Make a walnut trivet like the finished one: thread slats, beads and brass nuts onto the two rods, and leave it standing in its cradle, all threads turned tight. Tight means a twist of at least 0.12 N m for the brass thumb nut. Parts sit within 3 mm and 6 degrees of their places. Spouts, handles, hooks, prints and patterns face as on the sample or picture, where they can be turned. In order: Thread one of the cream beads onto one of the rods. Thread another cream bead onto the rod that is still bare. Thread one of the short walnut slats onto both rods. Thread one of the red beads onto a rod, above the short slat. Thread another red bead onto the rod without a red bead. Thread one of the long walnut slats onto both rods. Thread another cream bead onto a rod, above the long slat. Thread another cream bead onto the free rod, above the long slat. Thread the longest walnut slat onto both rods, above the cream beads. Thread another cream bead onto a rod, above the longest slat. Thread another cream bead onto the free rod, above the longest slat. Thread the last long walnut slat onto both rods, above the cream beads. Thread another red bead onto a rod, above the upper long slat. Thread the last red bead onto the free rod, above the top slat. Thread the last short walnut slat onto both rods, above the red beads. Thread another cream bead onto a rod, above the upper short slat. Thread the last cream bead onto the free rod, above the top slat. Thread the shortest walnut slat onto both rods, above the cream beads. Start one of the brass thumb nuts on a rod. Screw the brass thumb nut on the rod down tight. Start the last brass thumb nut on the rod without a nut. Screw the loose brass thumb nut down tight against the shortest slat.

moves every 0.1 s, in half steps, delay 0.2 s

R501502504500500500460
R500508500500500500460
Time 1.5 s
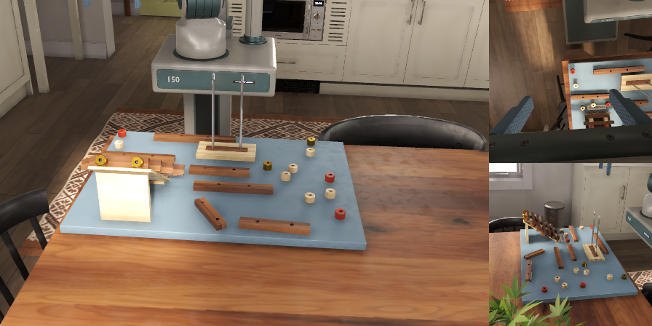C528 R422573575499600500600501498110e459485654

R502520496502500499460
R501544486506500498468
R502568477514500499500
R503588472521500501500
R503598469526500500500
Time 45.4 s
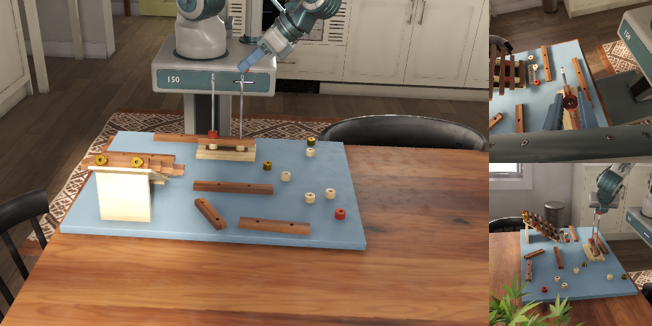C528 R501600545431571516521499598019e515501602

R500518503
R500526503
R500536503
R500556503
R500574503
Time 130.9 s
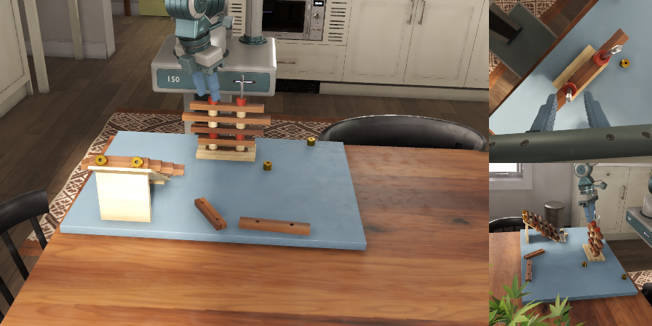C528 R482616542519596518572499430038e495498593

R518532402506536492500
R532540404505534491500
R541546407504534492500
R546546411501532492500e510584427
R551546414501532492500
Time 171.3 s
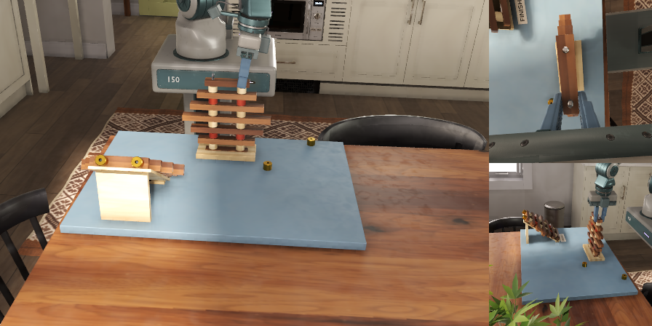C528 R502610544486599501504500600021e491490609

hold
R501498504
R503488503
R508474504
R523464502
R541464503
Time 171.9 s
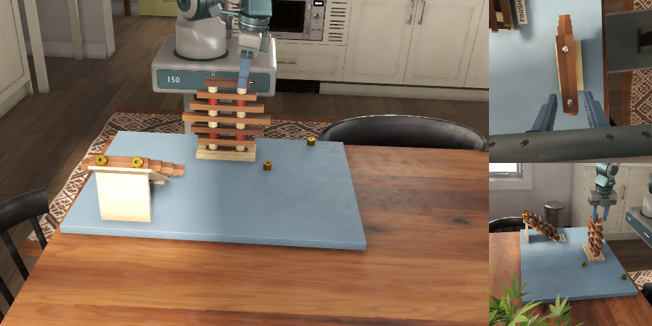C528 R502608544486599501504500600038e491490609

R562488503499500498500
R577520509500500497500
R584552517501498494500
R583570525499498493500
R578578535498500491500
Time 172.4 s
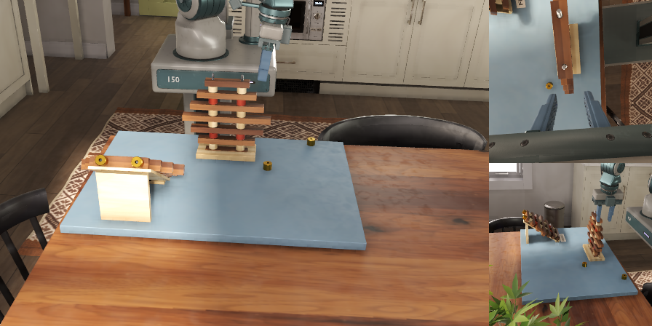C528 R516606545487599501503500600038e493490610

R574580540500500490500
R571582543500498490500e562540462
R567584541499498493500
R564584538499498493500
R559582534499500493500
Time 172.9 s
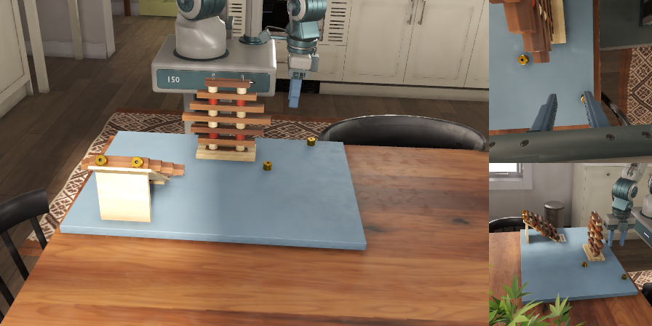C528 R535626554494600500502500600038e506496604

R547572526499500493500
R535560521
R523542512
R511528507500500497500
R503514503
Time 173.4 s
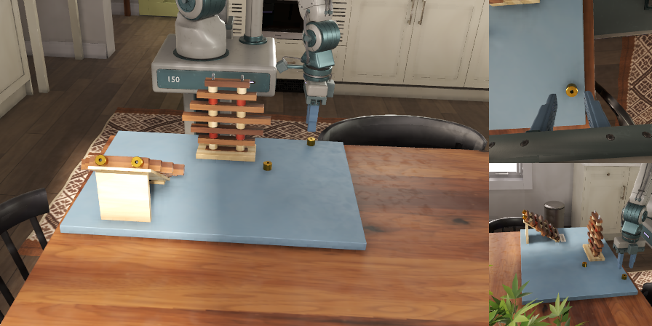C528 R547644561499600500502500600038e520507598

hold
hold
hold
R500510503
R500522503
R500534503
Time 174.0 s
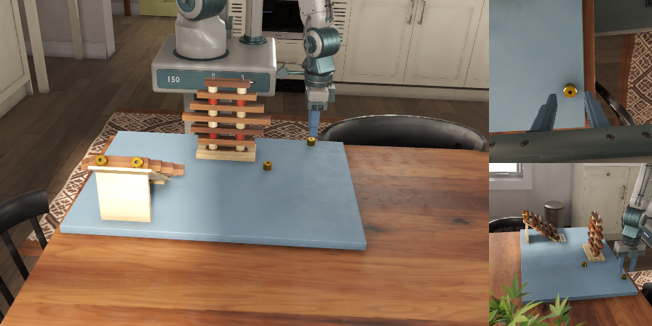C528 R548647561500600501502499600038e521509596

R498540501
R498534501
R500524503500500500462
hold
R500504503
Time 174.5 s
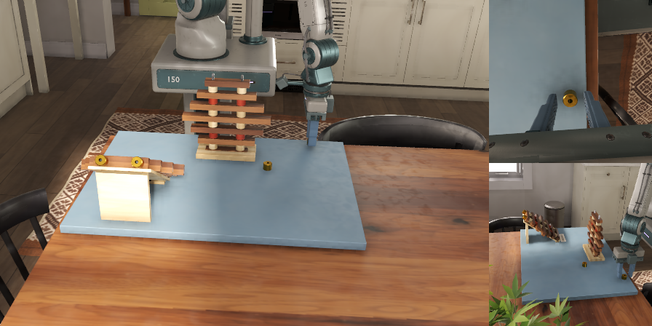C528 R548654561500600501502499600038e525514592

R500502503
R500500503
R496492501498498501500
R487478500498492501500
R469458497500480500500
R449440495500468500500
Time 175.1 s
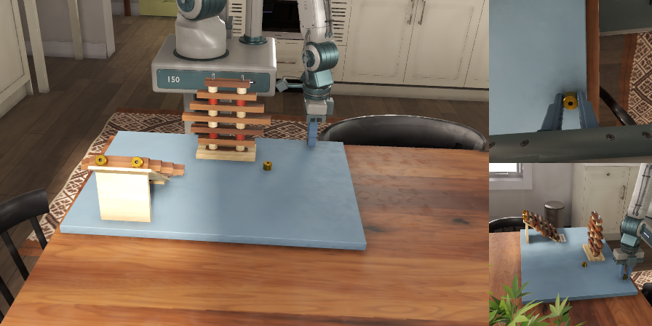C528 R548655561500600500501500600020e525514592

R436430491500452500500
R430424490500442500500
R429420489500434500500e407452509
R430418490500430500500e409454518
R436416491501428502500
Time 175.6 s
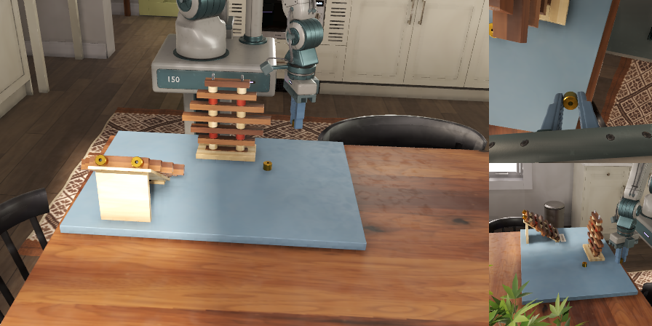C528 R536640559500600500469500595020e509502594

R440414490501428502500
R440412490501428502500
R441412488500428500500
R442418486500434500500
R442428480500440500500
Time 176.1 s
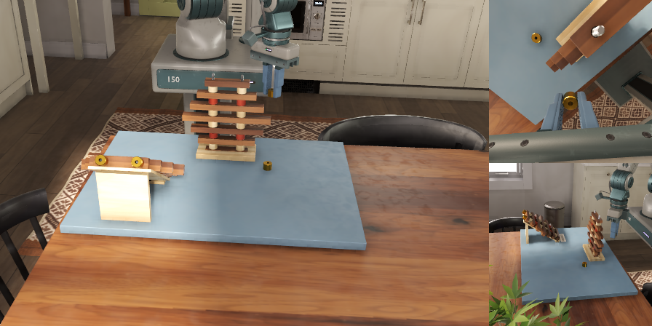C528 R519618555499600500420499559020e486490605

R445448477500450500500
R454466475501460502500
R468484480501474502500
R480494485500484500500
R491500495
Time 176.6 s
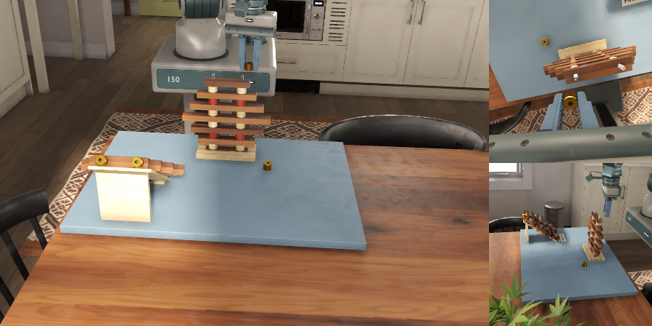C528 R505601550500600500401500515020e476486616

hold
R501502502
hold
hold
R501502494
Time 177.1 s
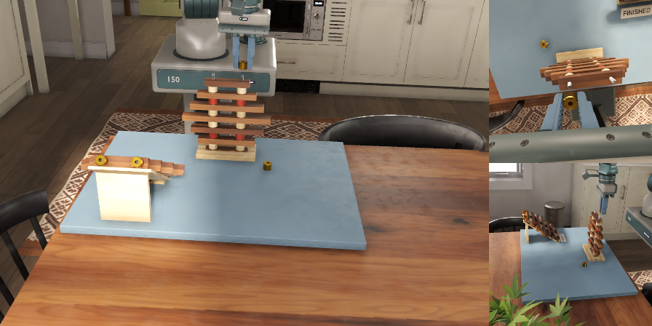C528 R502600547500600500400500508020e476486615

R499502486
R497506484499500498500
R498510491
R500512497
R500514500
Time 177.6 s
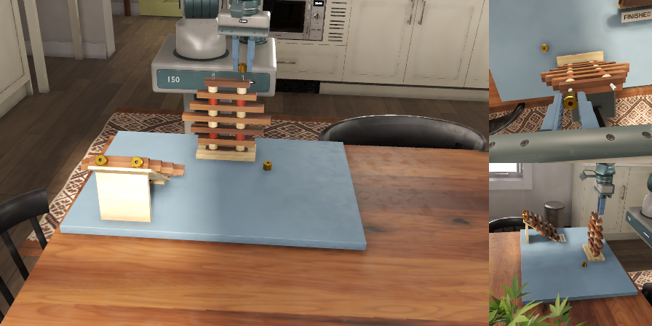C528 R502601545500600500400500508020e476486613

R501514502
R500514503
R501512504
R500510503
R500506503
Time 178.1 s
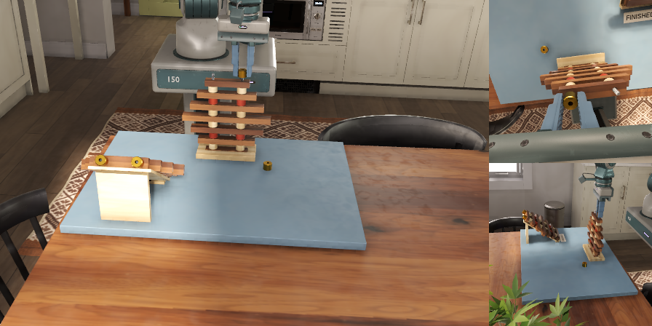C528 R502604544500600499400500508020e476487610

hold
hold
R500502503500544500500
R500502503500590500500
R500502503499614498500
R500502503499614498500
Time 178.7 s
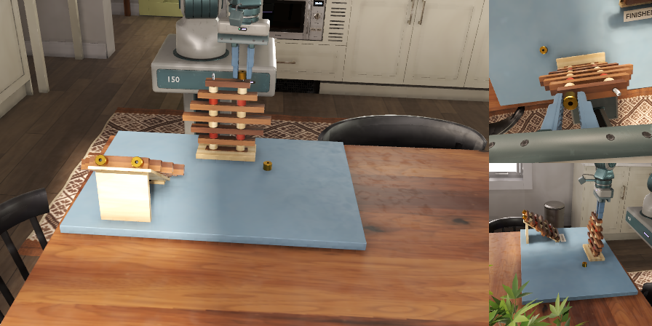C528 R502605544500600499402500517020e477487610

R500502503499614498500
R500502503499616498500
R500502503499616498500
R500502503499616498500
R501502502499616498500e522508482
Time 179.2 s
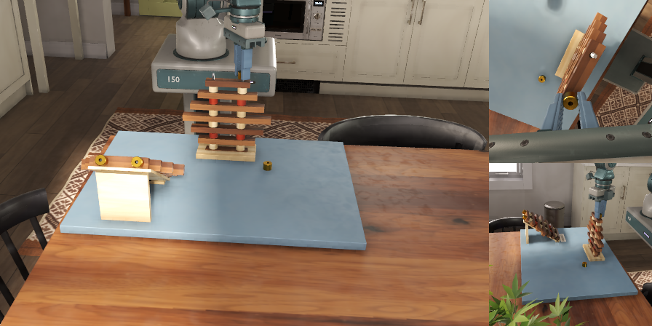C528 R502605544500600499461501592020e479487611

R501502502499616498500
R501502502499614498500
R500502503499614498500
R500502503499616498500
R500502503499616498500
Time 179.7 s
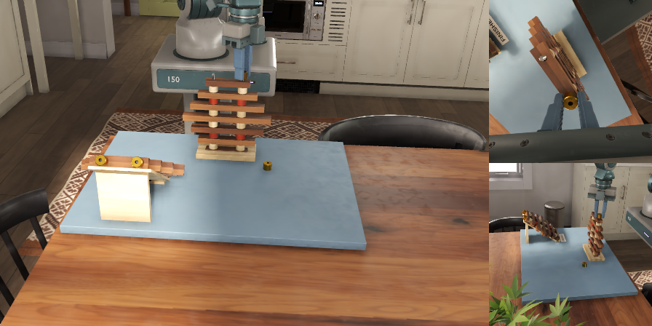C528 R502605544500600499557501582020e482487612

R501502502499616498500
R501502502500616500500
R501502502500616500500
R503502503499614498500
R501502504499614498500e528510487
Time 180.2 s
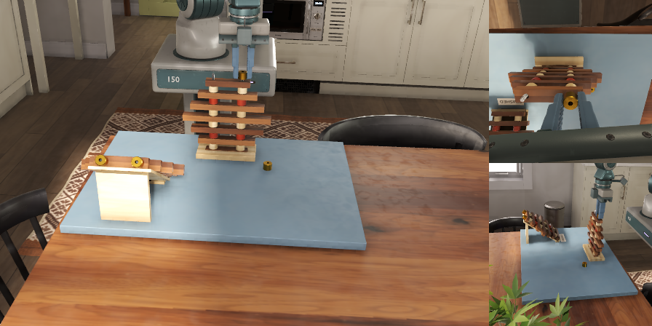C528 R502605544500600499600500495020e484487612

R503502503499616498500
R501502502500616500500
R501502502500616500500
R501502502499616498500
R500502503499616498500
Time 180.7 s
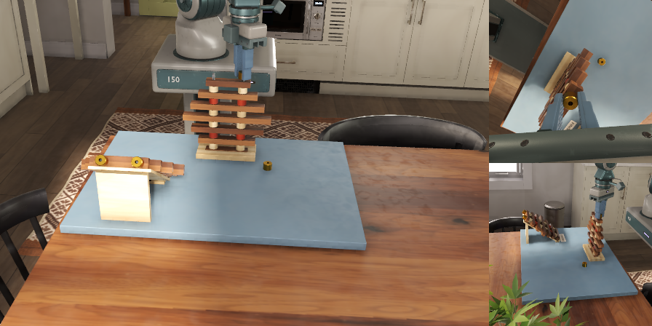C528 R502605544499600499549500413020e488488614

R500502503499614498500
R501502502499608498500
R501502502500570500500
R503502503500530500500
hold
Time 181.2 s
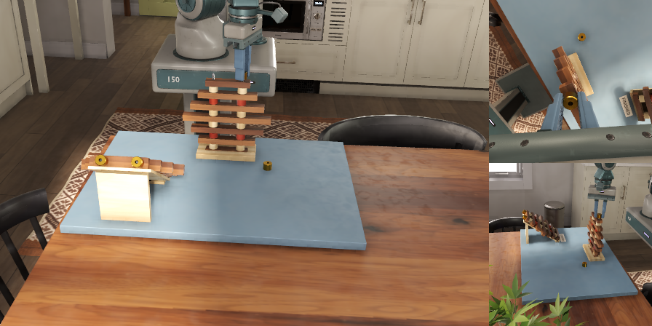C528 R502605544500600499454499411020e492488614

hold
R500502503499498498511
hold
R500502503500492500500
R501500504500454500500
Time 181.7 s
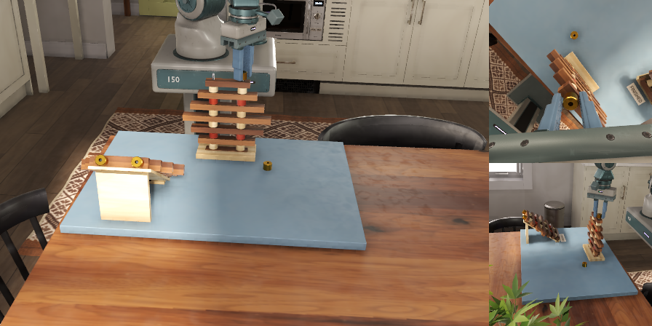C528 R502605544500600499443499418031e492488615

R501500504500414500500
R498500504500390500500
R500500503498386501500
R500500503498384501500
R500500503500384500500
